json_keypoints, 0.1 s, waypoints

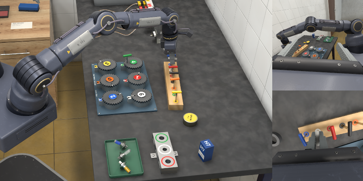R 691 -384 85, 8 -14 -99, -85 -53 1, 9. L 398 78 366, -19 -98 -7, -94 20 -28, 110. Camera -715 -1305 1271, 60 48 -63, 64 -76 3
{"right": {"points": [681.1, -368.3, 203.4, 702.8, -376.8, 84.8, 678.4, -392.2, 84.9]}, "left": {"points": [420.9, 195.1, 374.1, 337.4, 90.6, 347.4, 459.4, 64.6, 384.0]}}

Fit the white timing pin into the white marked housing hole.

{"right": {"points": [681.0, -368.9, 225.2, 699.1, -379.1, 106.6, 682.2, -389.6, 106.6]}, "left": {"points": [420.6, 195.5, 374.1, 337.2, 91.0, 347.3, 459.1, 65.0, 384.1]}}
